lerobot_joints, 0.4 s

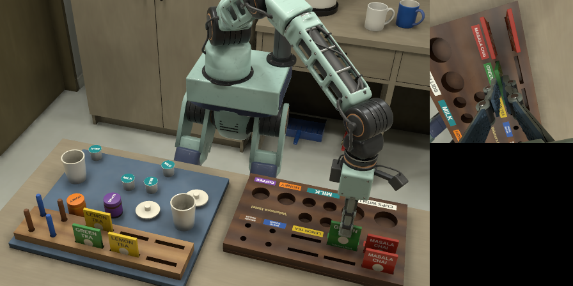R joints -29 49 21 71 -17 62 -39, 497 397 95, 1 0 -100, 100 -1 1, 6. Torso joints 338. Base. Camera 1372 365 965, -76 -23 -61, -29 96 0
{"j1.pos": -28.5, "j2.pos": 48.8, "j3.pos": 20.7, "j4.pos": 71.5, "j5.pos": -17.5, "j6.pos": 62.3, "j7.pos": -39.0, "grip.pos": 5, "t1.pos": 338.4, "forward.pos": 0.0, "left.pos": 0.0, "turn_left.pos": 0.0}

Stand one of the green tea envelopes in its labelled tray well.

{"j1.pos": -28.5, "j2.pos": 49.5, "j3.pos": 20.5, "j4.pos": 71.9, "j5.pos": -17.7, "j6.pos": 61.1, "j7.pos": -38.9, "grip.pos": 5, "t1.pos": 338.3, "forward.pos": 0.0, "left.pos": 0.0, "turn_left.pos": 0.0}
